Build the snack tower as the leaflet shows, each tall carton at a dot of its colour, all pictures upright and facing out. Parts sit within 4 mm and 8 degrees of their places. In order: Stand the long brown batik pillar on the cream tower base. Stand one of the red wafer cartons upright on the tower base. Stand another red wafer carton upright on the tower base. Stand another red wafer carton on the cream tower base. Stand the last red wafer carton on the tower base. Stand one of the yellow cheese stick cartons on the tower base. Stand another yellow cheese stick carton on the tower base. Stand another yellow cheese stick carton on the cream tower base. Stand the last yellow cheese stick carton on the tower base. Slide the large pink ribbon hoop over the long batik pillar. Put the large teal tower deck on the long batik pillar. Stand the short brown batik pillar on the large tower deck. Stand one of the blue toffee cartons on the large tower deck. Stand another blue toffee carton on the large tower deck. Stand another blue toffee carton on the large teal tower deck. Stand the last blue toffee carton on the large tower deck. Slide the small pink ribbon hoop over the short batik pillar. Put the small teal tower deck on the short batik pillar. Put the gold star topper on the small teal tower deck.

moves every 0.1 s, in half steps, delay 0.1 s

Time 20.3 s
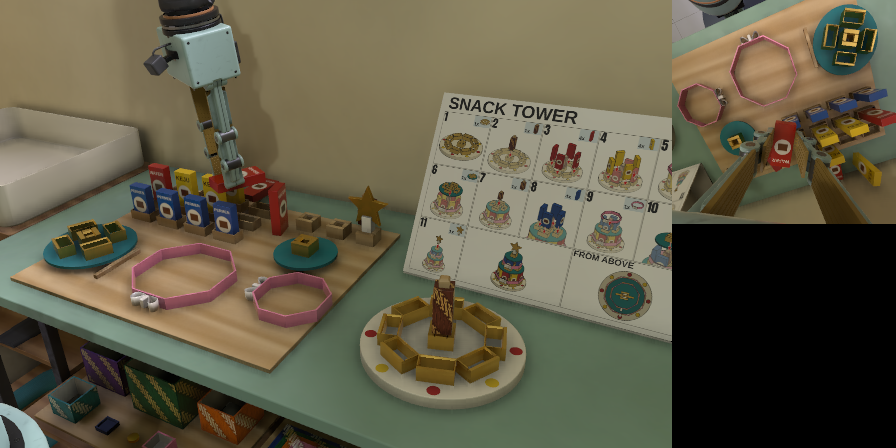C527 R450601502509599506450499587039e418429423

R452522429499536502500
R452524429499536502500
R452530429496536502500
R453536431496536502500
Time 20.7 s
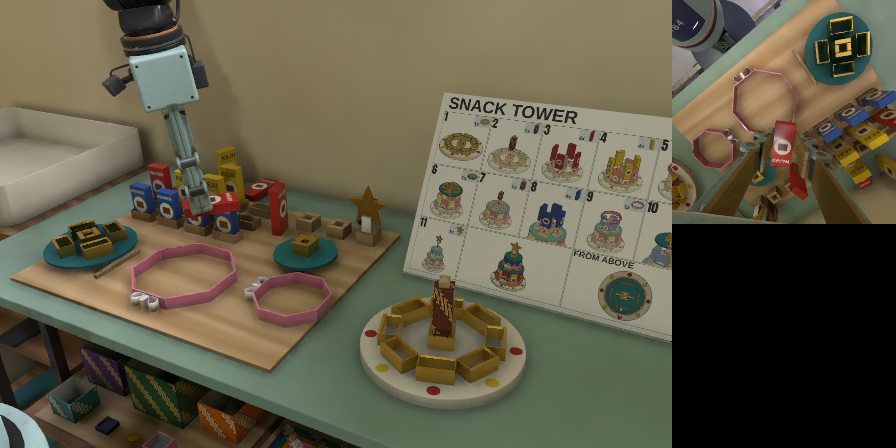C527 R440606487511599504474499597039e413426418

R459544440497532500500
R467550449499526502500
R475554467499518502500
R485552480499510502500
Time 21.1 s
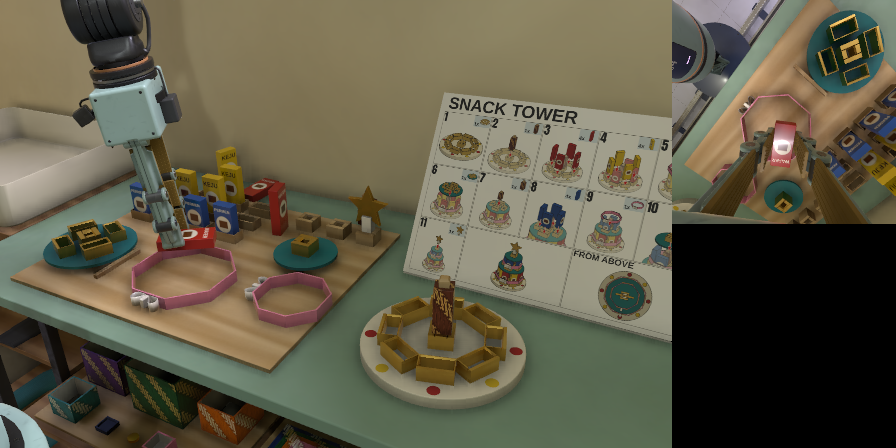C527 R432616476512599501495500600039e410427420

R494544492499504502500
R498530496
R500514500
hold
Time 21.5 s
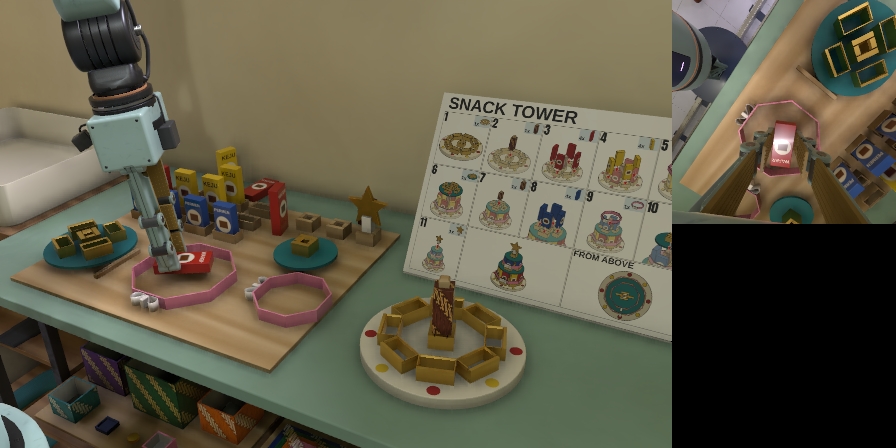C527 R431624474512599500498500600039e411431428

hold
R498506499
R498512499501502498500
R500518500
R498518499
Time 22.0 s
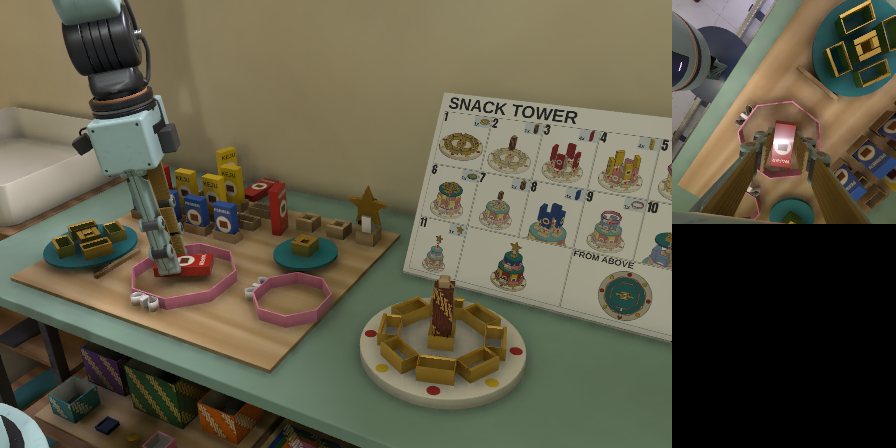C527 R430625474512599500499500600039e411432430

R500516500
R500510500
R500504500
hold
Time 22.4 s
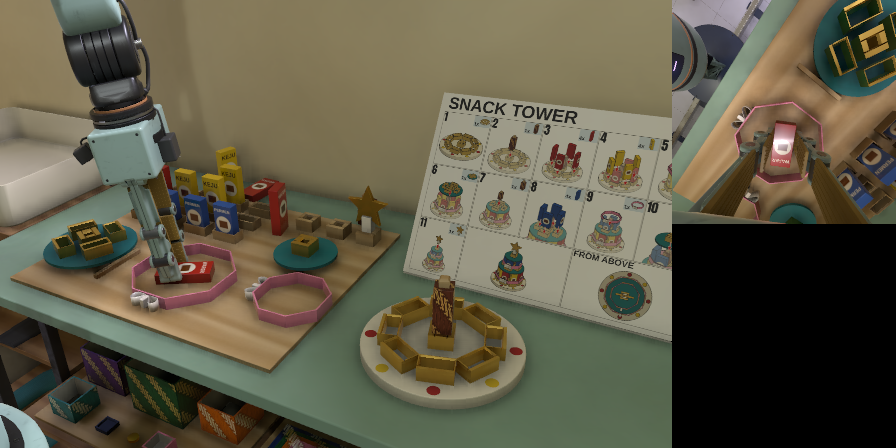C527 R430628474512599500499500600039e412433433

hold
R500504500500500500511
hold
hold
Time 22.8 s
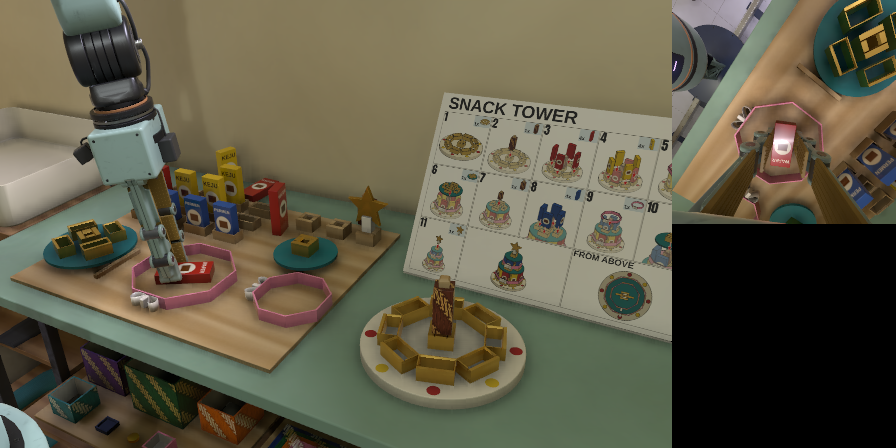C527 R430628474512599500499500600039e412433433

R500502500
hold
hold
R500494500
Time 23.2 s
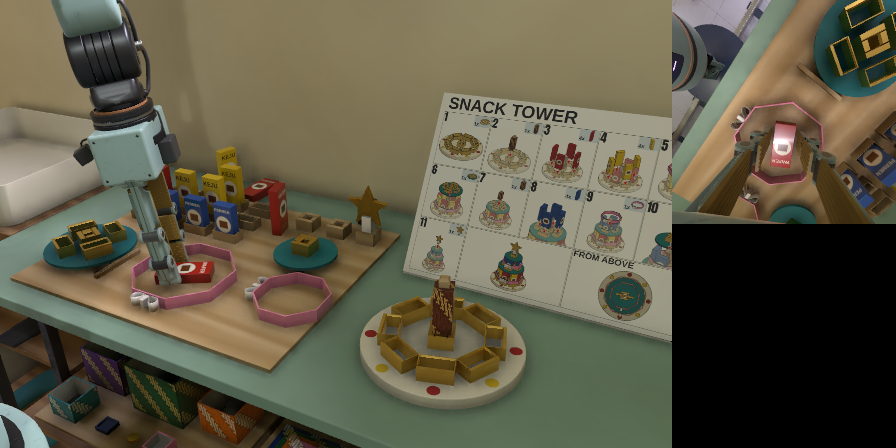C527 R430628474512599500499500600050e412434434

R500482500
R503472500499500502500
R503470500499500504500
R506476499498500512500
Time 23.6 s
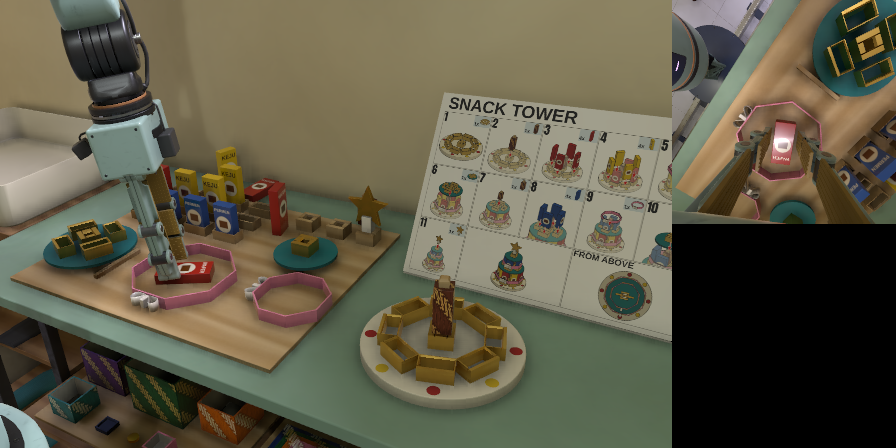C527 R430625474512599500499500600050e411432430

R506482499499500517500
R510488500499500523500
R510492500501500524500
R513494500500500528500
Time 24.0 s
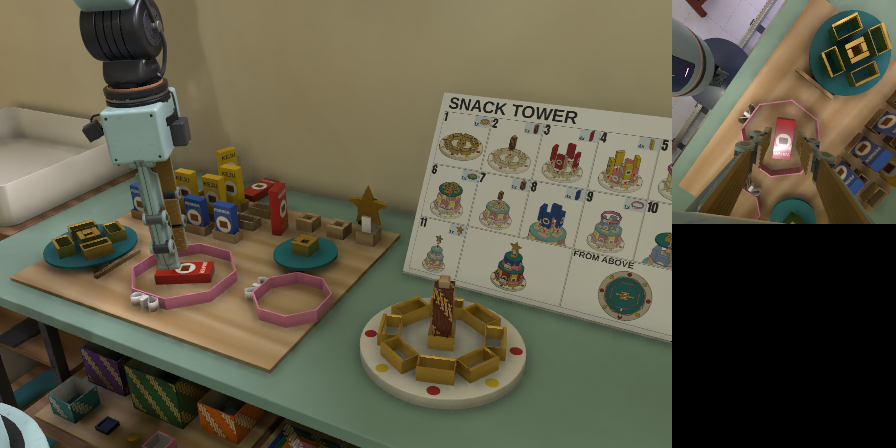C527 R432621474502600500499500600050e416430425

R513494500499500533500
R514496501499500536500
R514498501499500538500
R514498501500500541500
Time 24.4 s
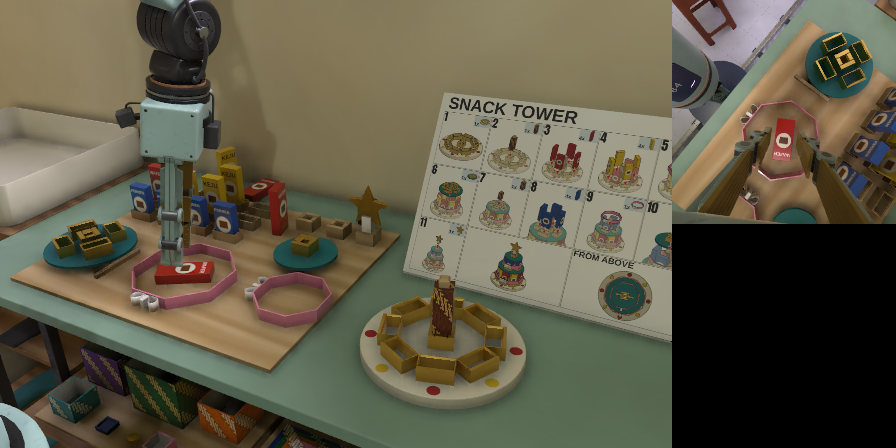C527 R434620474481598500499500600050e427432425

R517498501500500541500
R516500500499500538500
R516502500498500540500
R514502499498500540497
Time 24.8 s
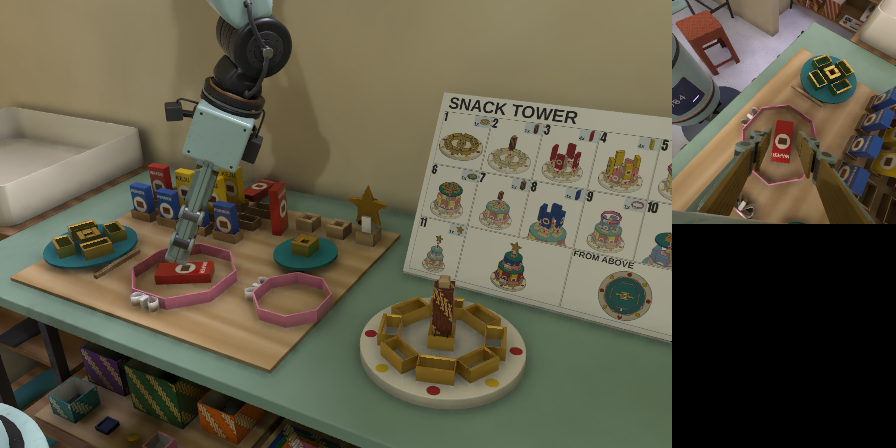C527 R437619474455589499499500600050e444439429

R517504498500500541500
R515504497500500541500
R515504497500500541500
R514506499498500540500
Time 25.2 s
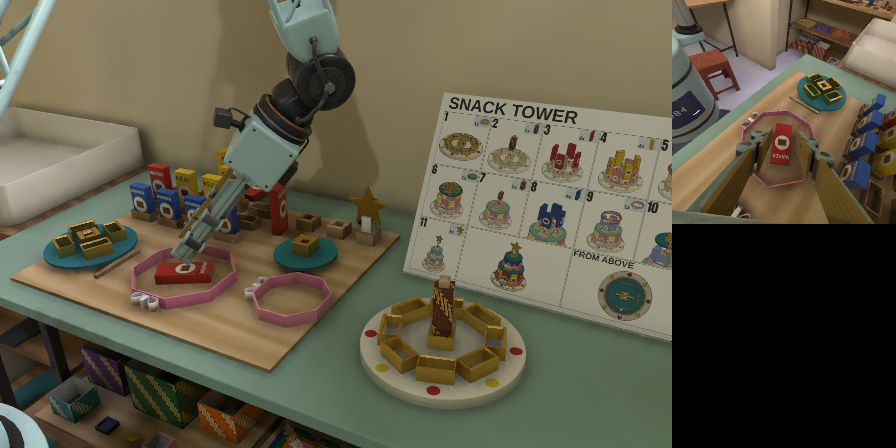C527 R440619474433574499499500600047e463450436

R515508497498500540500
R513514497498500534500
R508518496499500523500
R503518497500500513500
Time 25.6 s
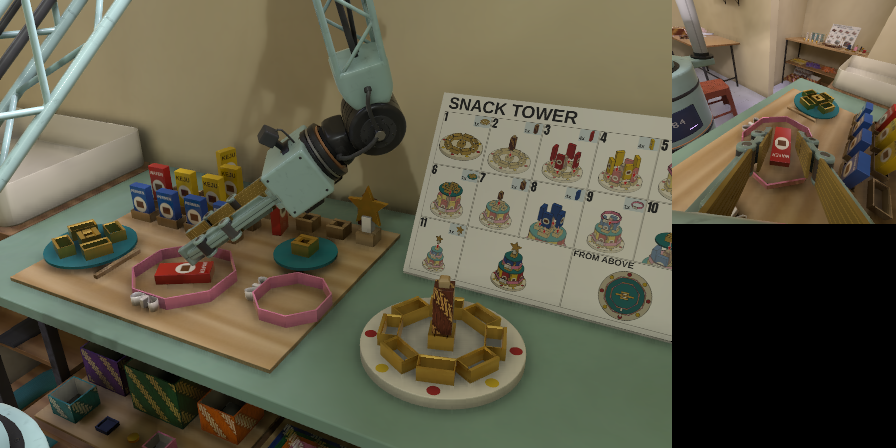C527 R443620474416555499499500600047e480466442

hold
hold
hold
hold
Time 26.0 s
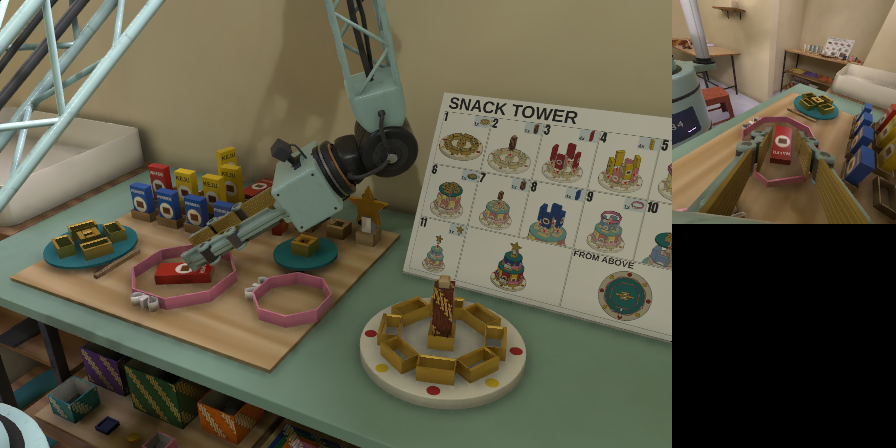C527 R444623474413550499499500600047e485471444

R498508499
R500516500
R500526500
R500530500500500500496
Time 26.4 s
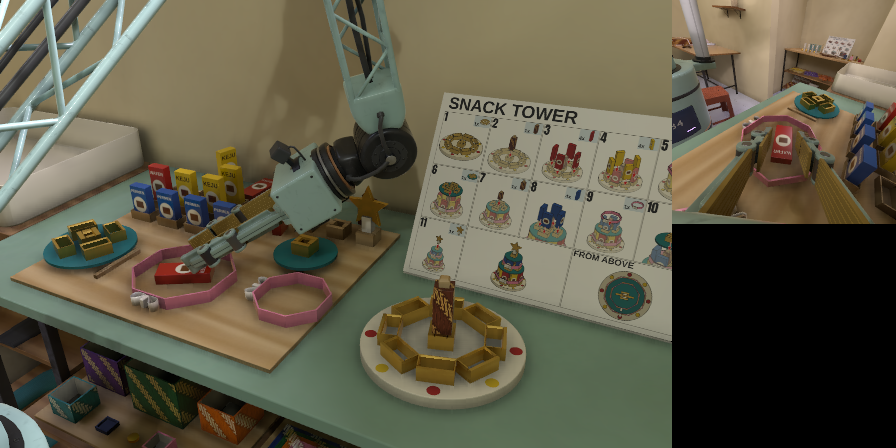C527 R444624474413550499499500600047e486472445

R500526500
R500516500
R501508498
hold
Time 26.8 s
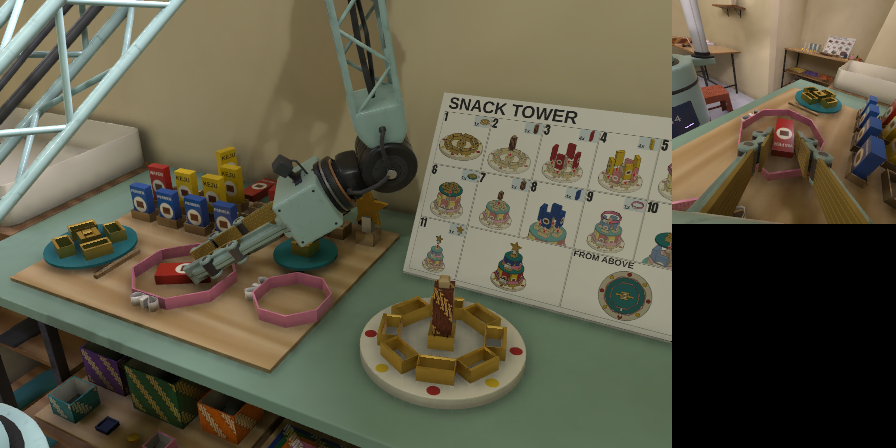C527 R444629474413550499499500600043e488476447

hold
R500500500498500499492
hold
hold
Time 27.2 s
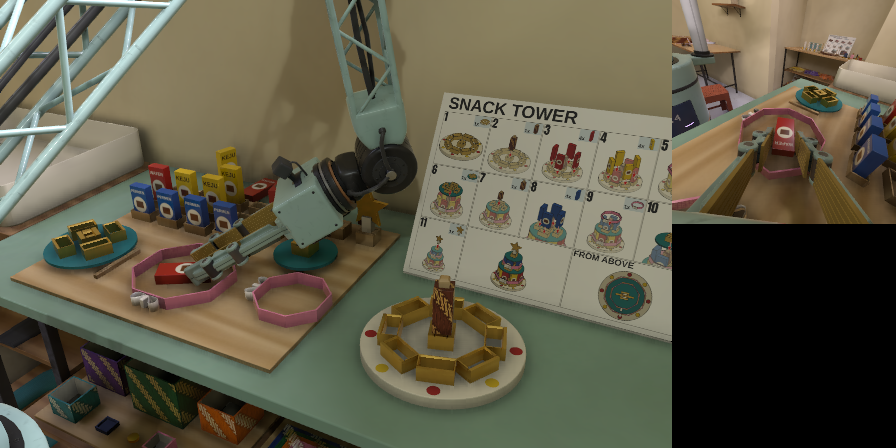C527 R444629474413550499499500600043e488476447

hold
hold
hold
R500486500
R500466500
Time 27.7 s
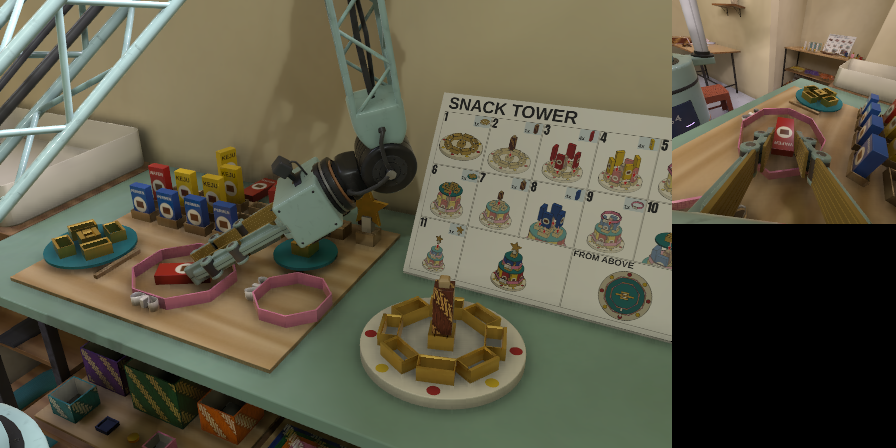C527 R444629474413550499499500600039e488476447

R503434497500500497500
R508412494499500494500
R527414480497500482500
R545434470494500472500
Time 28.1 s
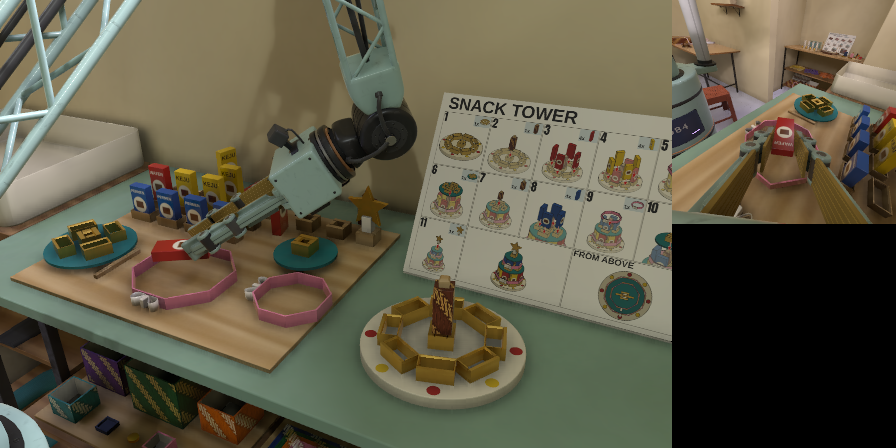C527 R445615473416554499500501600039e482466441

R557456462492500465500
R560474461492500462500
R559484460491500461500
R559488460490502458500
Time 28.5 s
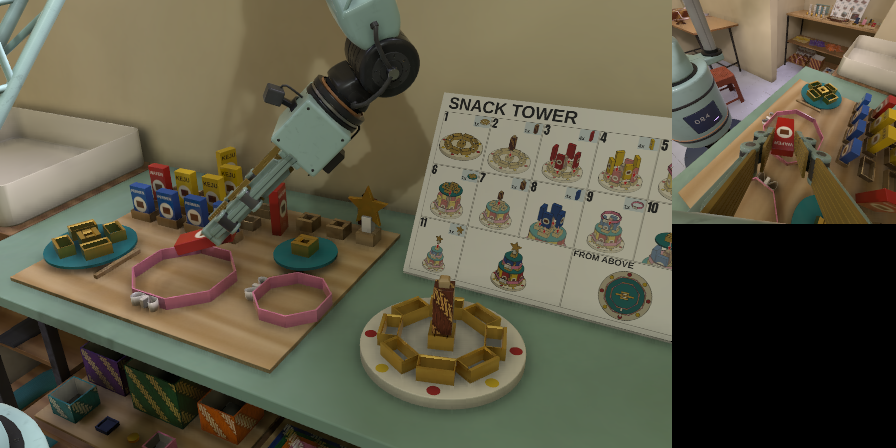C527 R457607465431572498502504600039e469448426

R560492461492502457500
R560494461492502457500
R560496461492502457500
R557494462492502457500
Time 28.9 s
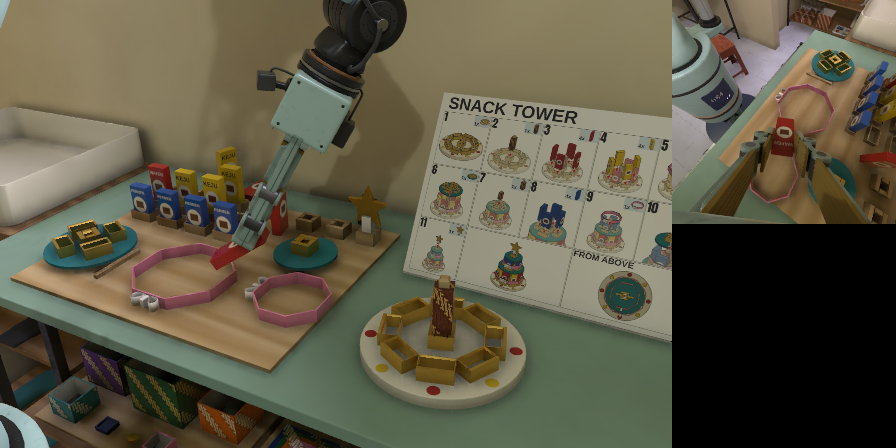C527 R469605457453588496507508599039e458437414

R557494462493502455500
R560496461493504455500
R560496461493504455500
R559494460493504455500
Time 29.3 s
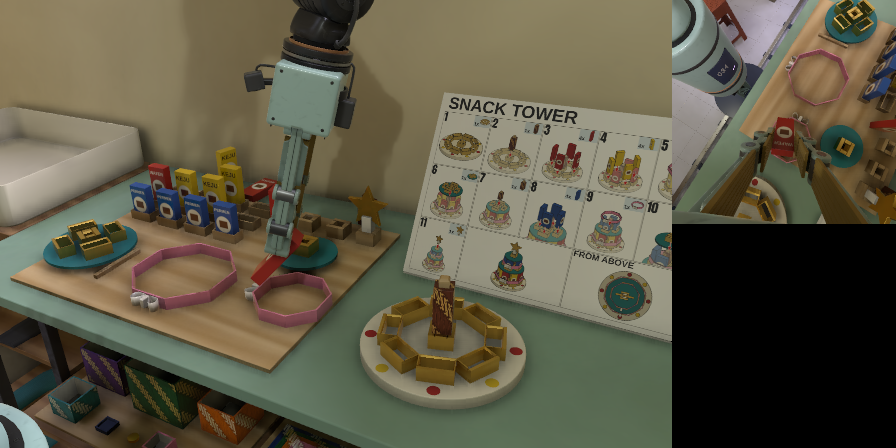C527 R481604449479598494513509599039e447430406

R559494460493504455500
R560496461494504457500
R555496465495504459500
R551496467496504461500
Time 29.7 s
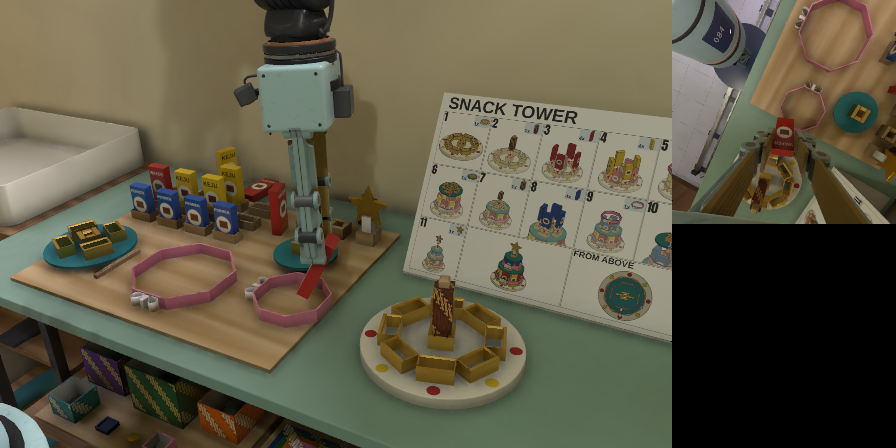C527 R493603441506599491518507598039e438425399

R548498470496502463500
R544500472497502466500
R539502475497504469500
R535502477497504472500
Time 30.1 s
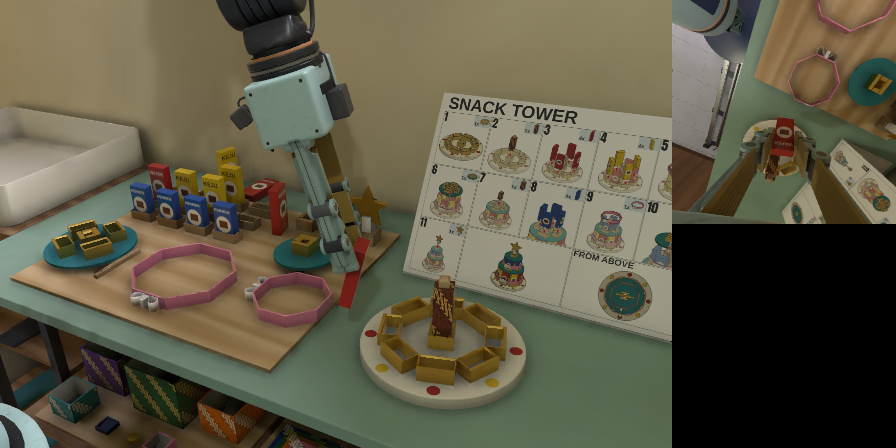C527 R502603435528595490522504598039e434423397

R533506478496502473500
R533510478498502475500
R530514483498502477500
R517518488500502484500
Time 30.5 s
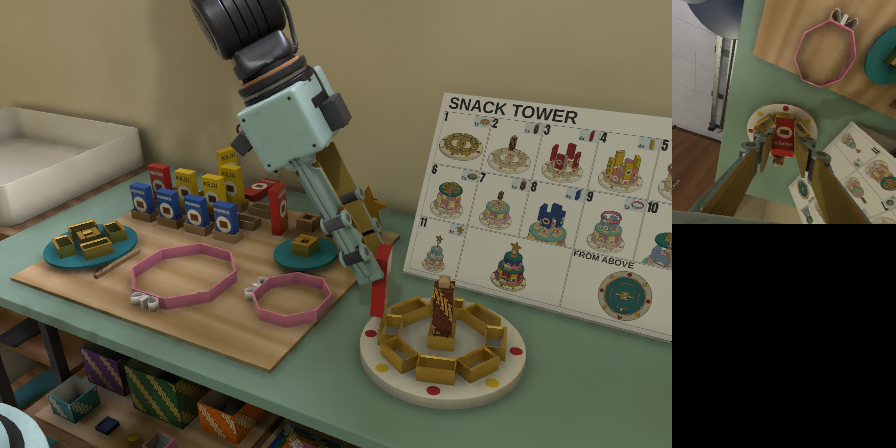C527 R509604430544589488524501597039e434424399

R508520496499500492500
R501516498
hold
R500500500
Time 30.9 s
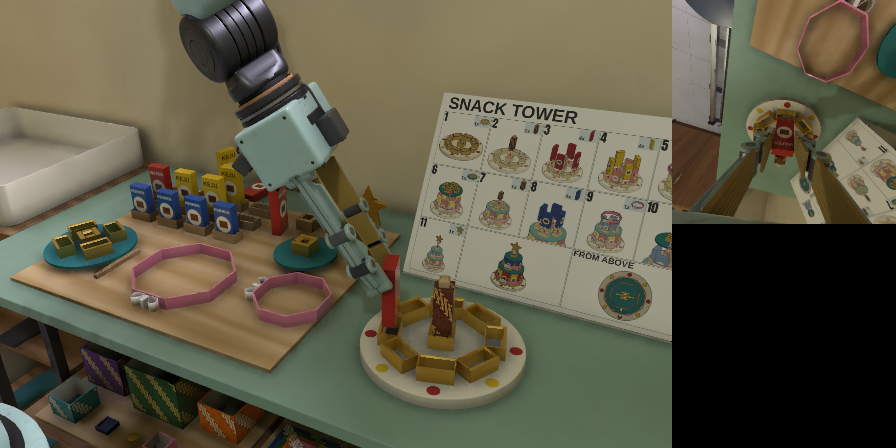C527 R511608429549587488524500597039e437426404

hold
R503502500
R503504500498500499500
R503510500
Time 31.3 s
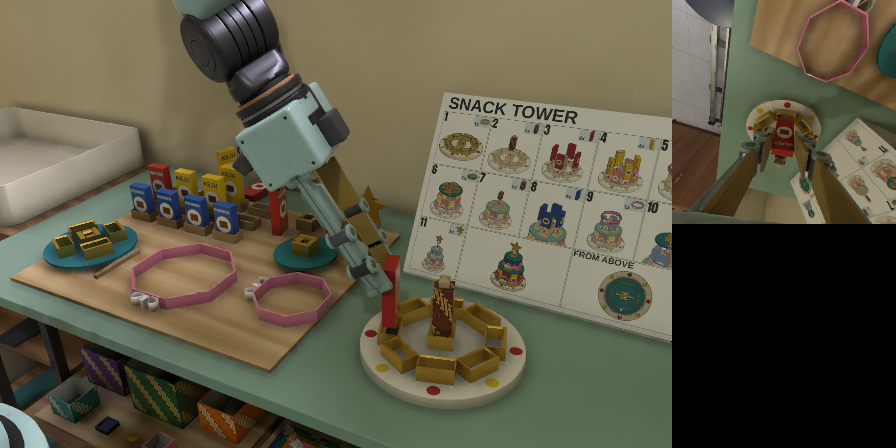C527 R511608429548587488524500597039e438426404

R502516501500500497500
R500522500
R500524500
R501524498
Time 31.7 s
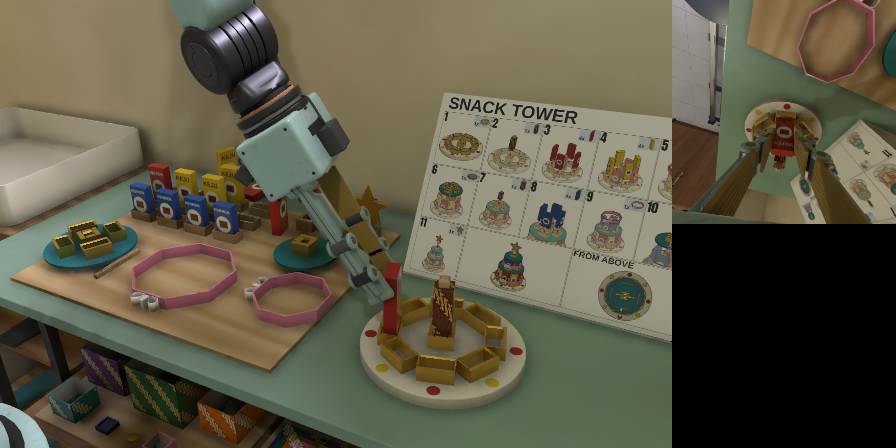C527 R511611429550586488524500597039e440428407

R501520498
R501514498
R501506498
hold
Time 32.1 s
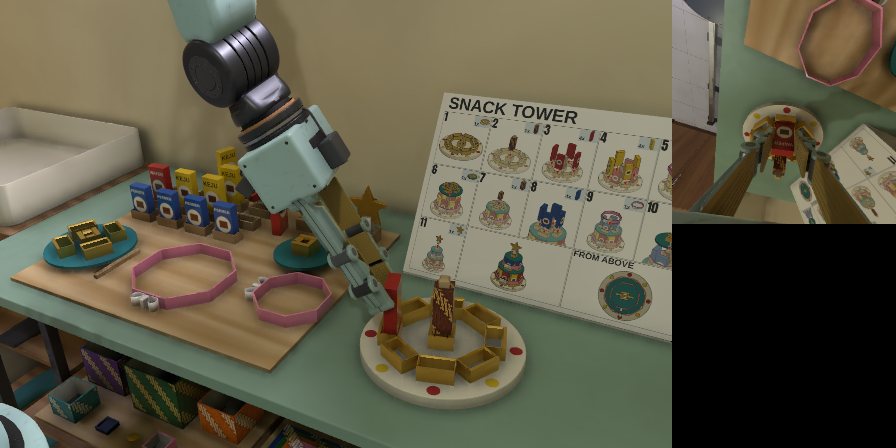C527 R511615429550586488524500597039e444430411

hold
R502504501500500500511
hold
hold
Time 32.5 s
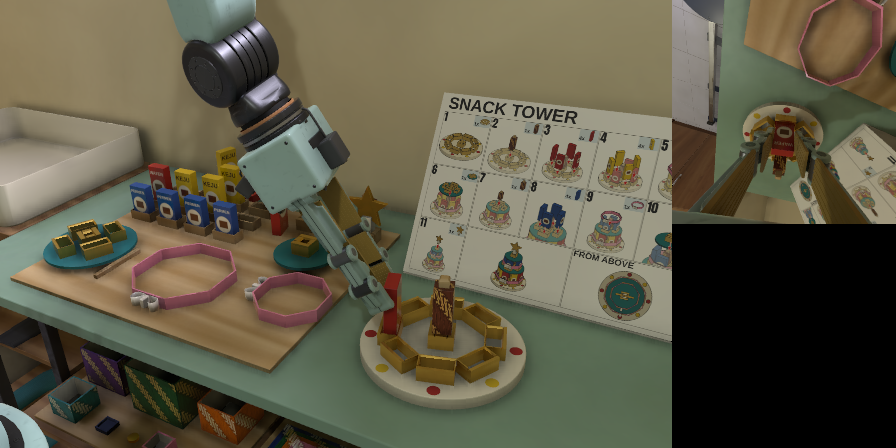C527 R511615429550586488524500597042e444430411

R501500498
R498494499
R500482500
R500464500
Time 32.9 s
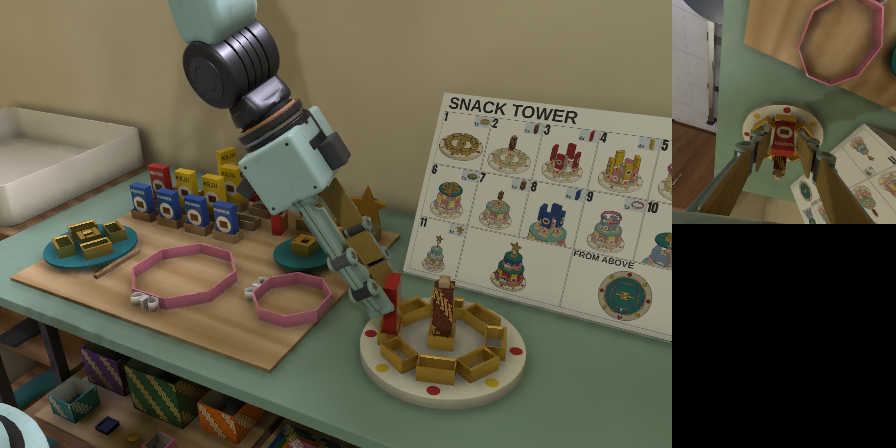C527 R512615429550586488524500597050e444430411

R500434500
R497412503499500502500
R494400513497498503500
R486412533495492506500
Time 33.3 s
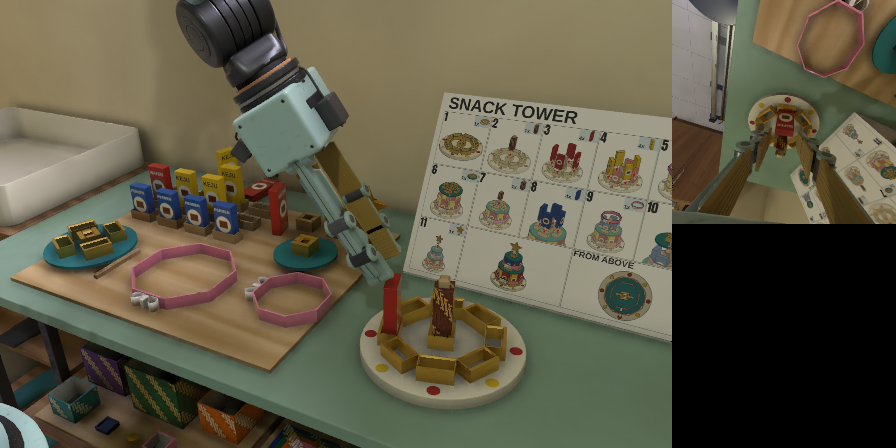C527 R511600429549586488524500597050e434424400

R471436564492484509500
R459464588491480514500
R455490602490476515500
R452502606490474515500
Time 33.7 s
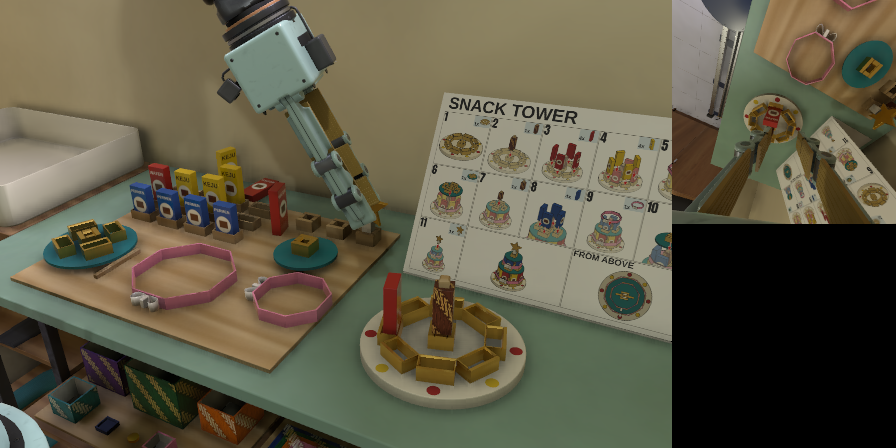C527 R505588443545589489513506599050e423420393

R451512607492472516500
R450514604493472518503
R450518604495472519500
R450518604496472517500
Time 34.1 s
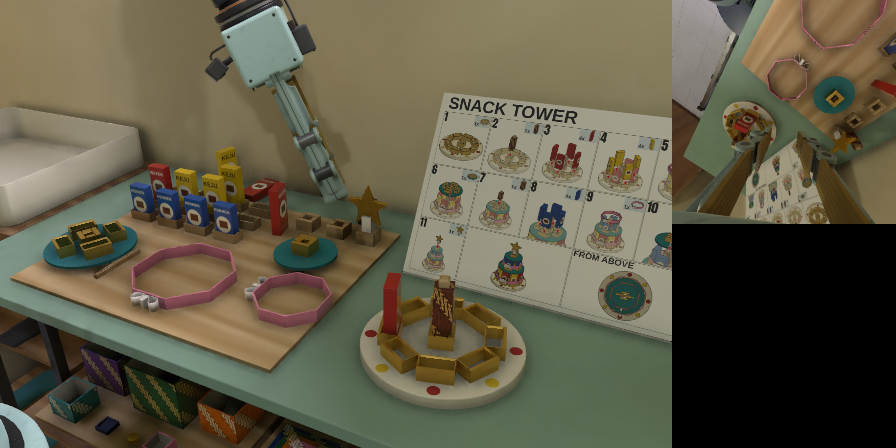C527 R495590464538592489493514599051e423423404

R452516606496472517500
R450516604498470519500
R451516607498470519500
R450516604499470517500
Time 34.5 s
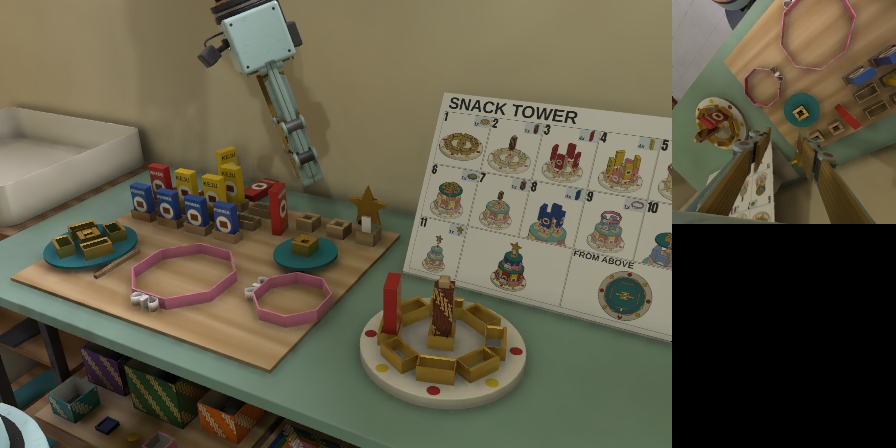C527 R485593485529595491472517595053e424427416

R451516607499470517500
R450518604500470516500
R450518604502472517500
R450516604502472517500
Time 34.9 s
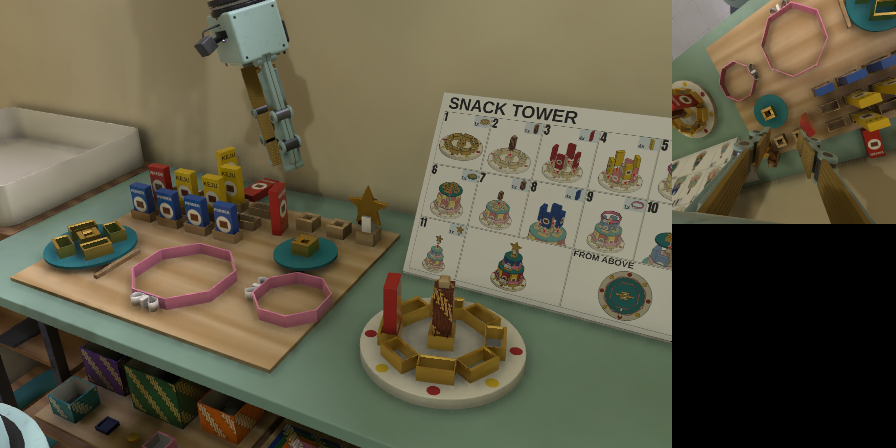C527 R475595506521598493452516586053e425433429

R452516606503470515500
R450518604503470515503
R450518604503470515500
R453522601504472517500
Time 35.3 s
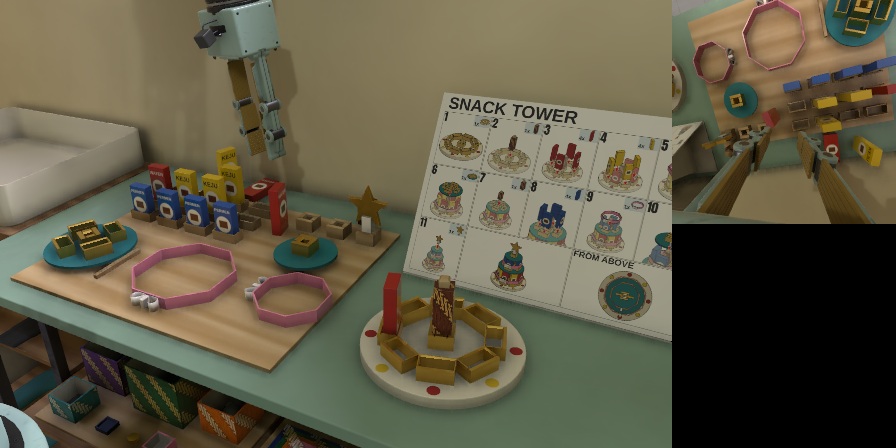C527 R465598527512599495434512575055e425440442

R455526595506474515500
R459532588505476512500
R464544579507478511500
R471556564505482509500
